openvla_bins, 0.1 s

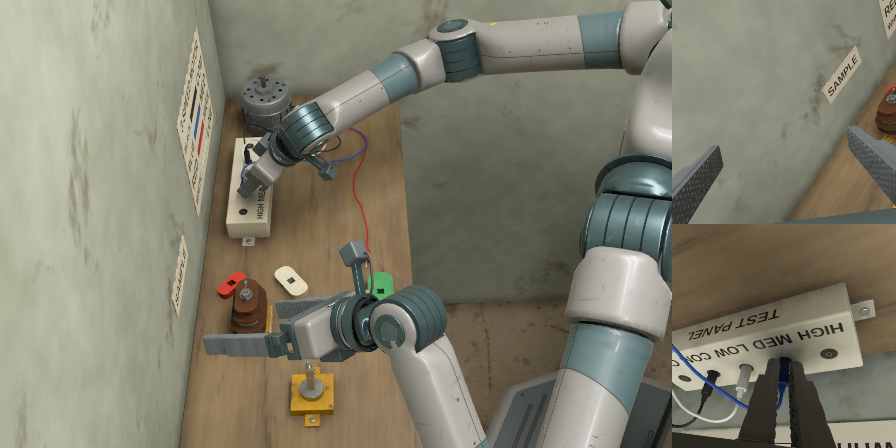R -171 -71 1729, -47 36 81, -50 65 -58, 11. L -113 136 1184, -76 10 65, 61 -25 75, 128. Base. Camera 1257, -5 -69 -72

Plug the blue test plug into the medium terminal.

128 128 128 129 128 128 60 128 128 128 128 128 128 255 128 128 128
